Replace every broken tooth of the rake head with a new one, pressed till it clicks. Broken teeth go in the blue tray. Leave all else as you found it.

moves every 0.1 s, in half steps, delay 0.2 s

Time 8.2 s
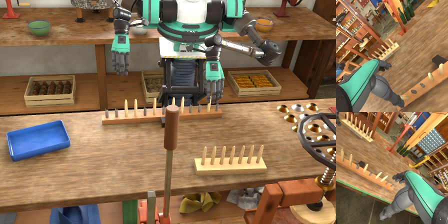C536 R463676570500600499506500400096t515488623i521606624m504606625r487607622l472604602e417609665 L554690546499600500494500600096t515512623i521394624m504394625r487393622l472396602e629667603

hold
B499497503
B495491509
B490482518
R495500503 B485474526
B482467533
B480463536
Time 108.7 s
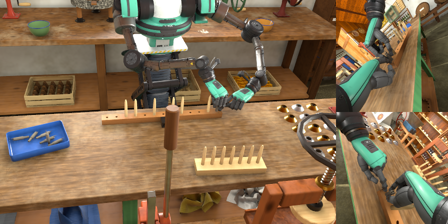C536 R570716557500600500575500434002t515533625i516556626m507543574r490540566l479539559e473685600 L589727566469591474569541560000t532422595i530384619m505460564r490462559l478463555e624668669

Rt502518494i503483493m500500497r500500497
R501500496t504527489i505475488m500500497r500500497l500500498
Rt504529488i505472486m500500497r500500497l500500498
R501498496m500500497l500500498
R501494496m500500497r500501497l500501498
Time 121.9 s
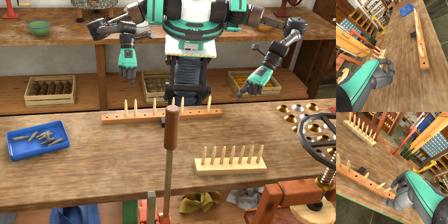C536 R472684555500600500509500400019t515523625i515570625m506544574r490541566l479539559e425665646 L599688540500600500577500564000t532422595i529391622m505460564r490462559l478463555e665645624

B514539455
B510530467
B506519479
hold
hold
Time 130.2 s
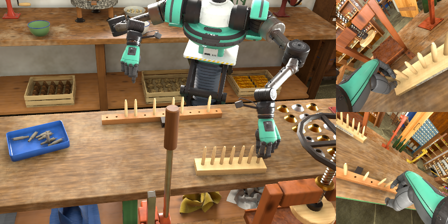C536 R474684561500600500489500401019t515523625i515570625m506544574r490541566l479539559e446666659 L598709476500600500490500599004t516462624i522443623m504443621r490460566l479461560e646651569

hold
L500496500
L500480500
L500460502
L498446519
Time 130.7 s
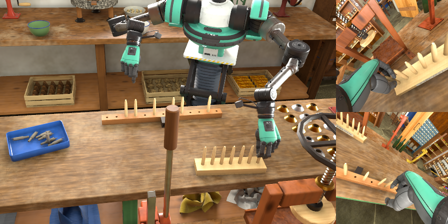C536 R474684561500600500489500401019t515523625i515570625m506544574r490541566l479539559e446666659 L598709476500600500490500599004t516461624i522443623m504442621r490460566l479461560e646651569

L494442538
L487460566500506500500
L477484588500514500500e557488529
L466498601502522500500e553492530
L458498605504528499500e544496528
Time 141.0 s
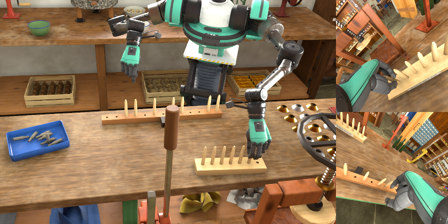C536 R474684561500600500489500401019t515523625i515570625m506544574r490541566l479539559e446665659 L590709475500600500490500599006t516462624i522441623m504441622r490460566l478461560e639652568

Lt499489497m500504498
Lt499490497
Li500505498
hold
L500496500
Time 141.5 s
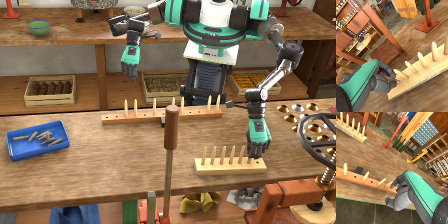C536 R474684561500600500489500401019t515523625i515570625m506544574r490541566l479539559e446665659 L590709475500600500490500599004t516461624i521442623m504442622r490460566l478461560e639652568

L500482500
L500464502e508478498
L499446513
L496440529
L485458558500504500500
L476484581500508500500
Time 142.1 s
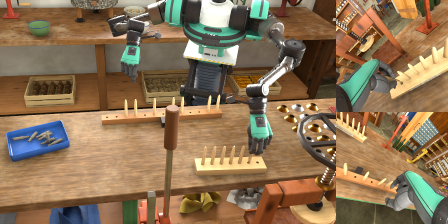C536 R474684561500600500489500401019t515523625i515570625m506544574r490541566l479539559e446666659 L590703476500600500490500599003t516461624i522442622m504442622r490460566l478461560e641648567

L459498590502516500500
L447500589504524499500
L441500590504528499500e520494510
L439500590504530501500
L439498590504528501500
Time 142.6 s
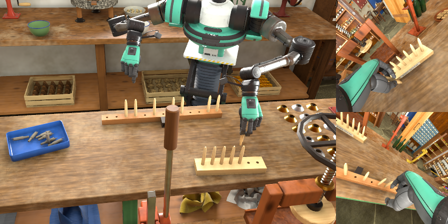C536 R474684561500600500489500401019t515523625i515570625m506544574r490541566l479539559e446666659 L582697496500600500501500600003t516461624i522442622m504442622r490460566l478461560e652647571

L439500590504528501500
L439498590504528499500
L439498588504528499500e493494495
L437498589502528502500
L440498588502528502500
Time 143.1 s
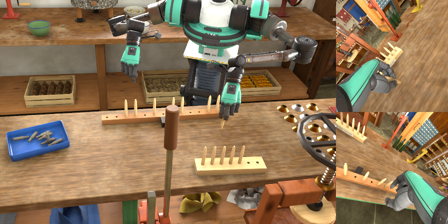C536 R474684561500600500489500401019t515523625i515570625m506544574r490541566l479539559e446665659 L566697520501600502526498596003t516461624i522442622m504442622r490460566l478461560e654646572

L448500586504526499500
L455500581504522499500
L466502574
L477504568500504502500
L486512552e489502496
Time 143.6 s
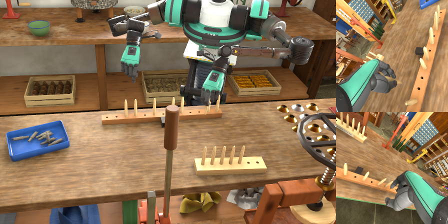C536 R474684561500600500489500401019t515523625i515570625m506544574r490541566l479539559e446666659 L552697543502600504548496587003t516461624i522442622m504442622r490460566l478461560e649647570

L492520532
L497520513
L501516504
L500508500
hold
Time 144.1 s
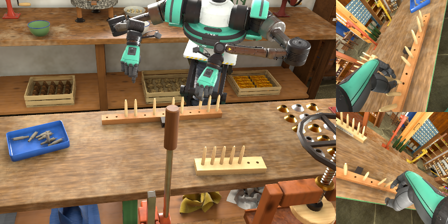C536 R474684561500600500489500401019t515523625i515570625m506544574r490541566l479539559e446666659 L549700555501600504550496587003t516461624i522442622m504442622r490460566l478461560e647648569

hold
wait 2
L500500502
L501502504
L499506506
L500510502
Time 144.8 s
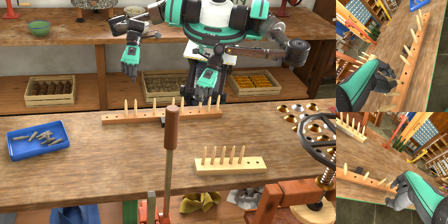C536 R474684561500600500489500401019t515523625i515570625m506544574r490541566l479539559e446666659 L549702555501600504550496587003t516461624i522442622m504442622r490460566l478461560e646649569

L500510500
L502510498
L502510498
L502510498
L500510500502500498500
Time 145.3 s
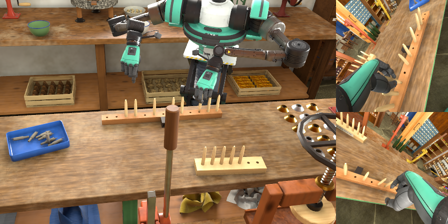C536 R474684561500600500489500401019t515523625i515570625m506544574r490541566l479539559e446666659 L549704556501600504550496587003t516461624i522442622m504442622r490460566l478461560e646650569

L498512502
L498512502
L498512500
L500508500
hold
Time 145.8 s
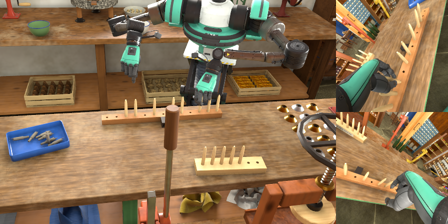C536 R474684561500600500489500401019t515523625i515570625m506544574r490541566l479539559e446666659 L549707556502600505550495587003t516461624i522443622m504442622r490460566l478461560e646651569

hold
hold
Lt500495498i500502499m500502499
Lt500499500i500501500m500501500
Lt500501500i500499500m500499500
Lt500502500i500498500m500498500
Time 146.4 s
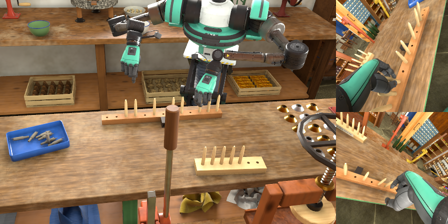C536 R474684561500600500489500401019t515523625i515570625m506544574r490541566l479539559e446666659 L549708556502600505550495587004t516461624i522442622m503442622r490460566l478461560e646652570

Lt500502500i500497500m500497500
Lt500502500i500497500m500497500
Lt500511500i500490502m500491502
Lt500512500i501490502m502491502
Li501492502m502493502
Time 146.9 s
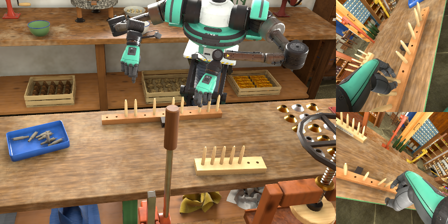C536 R474684561500600500489500401019t515523625i515570625m506544574r490541566l479539559e446666659 L549708556502600505550495587011t516464625i522439623m503438622r490460566l478461560e646652570

Li501497501m502498501
Li501501501
Lm501501501
Li500501500
Lt500501500
L500490500
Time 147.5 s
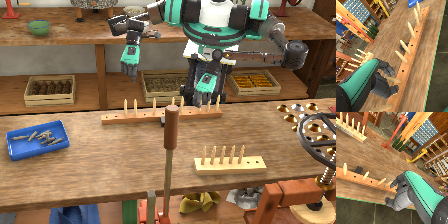C536 R474684561500600500489500401019t515523625i515570625m506544574r490541566l479539559e446666659 L549708556502600505550495587030t515475625i524431625m506430625r490460566l478461560e646652570

L500472500
L500446500
L500422498e501460496
L507420484500496500500
L519438455500490498500
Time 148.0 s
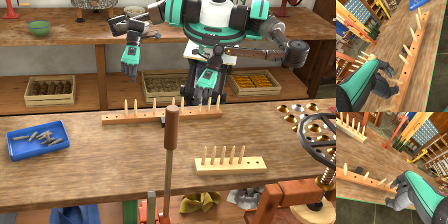C536 R474684561500600500489500401019t515523625i515570625m506544574r490541566l479539559e446666659 L549700556502600505550495587031t515476625i524430625m506431625r490460566l478461560e646650569

L532464428500484500500
L539486410498480500500
L541498404498478500500
L541500404498478500500e509496504
L541500404498478498500e504494501
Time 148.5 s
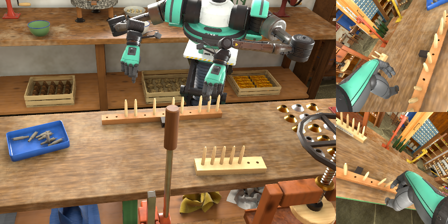C536 R474684561500600500489500401019t515523625i515570625m506544574r490541566l479539559e446666659 L555689539502600504539495592031t515476625i524430625m506431625r490460566l478461560e649644570

L541500404496478499500e498496498
L540500406496480501500e493500497
L541498404496480501500e489500496
L541500404498478500500e482500493
L540502406498478498500e473500489
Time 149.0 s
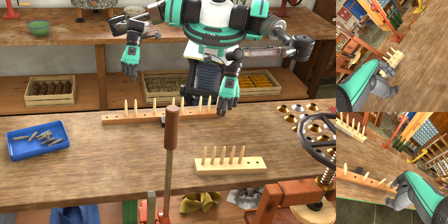C536 R474684561500600500489500401019t515523625i515570625m506544574r490541566l479539559e446666659 L565689513501600503520497598031t515476625i524430625m506431625r490460566l478461560e650643570

L539500404496478499500e469500488
L539500404496478501500e465500489
L540500408496478501500
L536500419496478499500
L527506435496484499500
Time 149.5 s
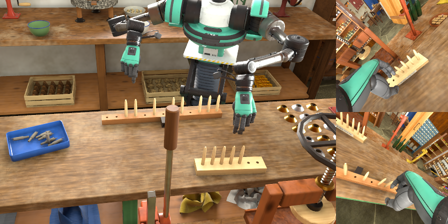C536 R474684561500600500489500401019t515523625i515570625m506544574r490541566l479539559e446666659 L576689487500600502500498600031t515476625i524430625m506431625r490460566l478461560e642643568

L516516458498492498500
L508520478
L502512491498500500500
L500504498
hold
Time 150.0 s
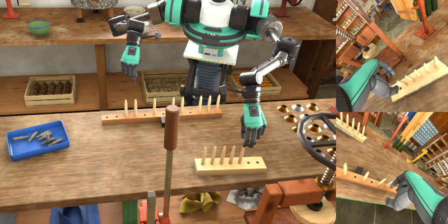C536 R474684561500600500489500401019t515523625i515570625m506544574r490541566l479539559e446665659 L581692474501600501490499599031t515476625i524430625m506431625r490460566l478461560e633644566

hold
hold
L498518502t500499500
L498538502t500495499i500502500m500503499r500500499l501500499
L496556503t500497500m500503500l501500500
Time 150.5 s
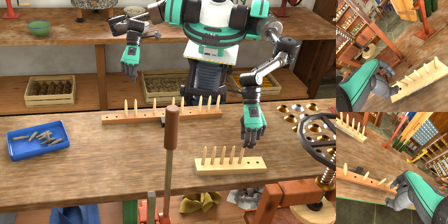C536 R474684561500600500489500401019t515523625i515570625m506544574r490541566l479539559e446665659 L581693474500600500490500600031t515476625i524430625m506431625r490460566l478461560e633645566

L498564500t500498500i500501500m500501500
L498558502t500494499i500502500m500502500r500500499l500500499
L498542502t500499500i500501500m500501500r500500501l500500501e496512501
L500520500t500501500m500501500r500500501l500500501
Lm500499500l500500501
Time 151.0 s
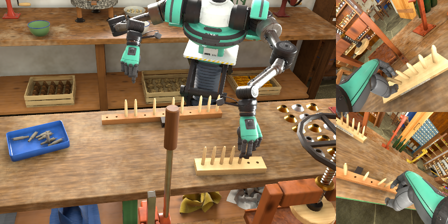C536 R474684561500600500489500401019t515523625i515570625m506544574r490541566l479539559e446665659 L581707474500600500490500600022t515471624i524433625m506434625r490460565l479461559e631651566

L500500500
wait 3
Lt499496500i499502500m499503500
Lt500495500i499505499m499505498
Lt500495500i499505499m499505498
Lt501494500i499505499m499505498
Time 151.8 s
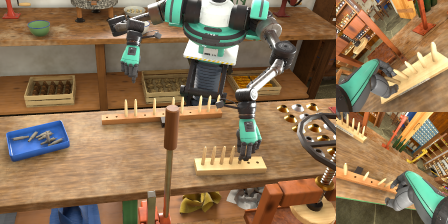C536 R474684561500600500489500401019t515523625i515570625m506544574r490541566l479539559e446665659 L581709474500600500490500599024t515472624i523433625m506434625r490460566l479461560e631651566

Lt501494500i499505499m499505498
Lt501493499i499505498m499505497
Lt501492498i499505498m500505497
Lt501491498i500505498m500505498
Lt500491497i500505498m500505497
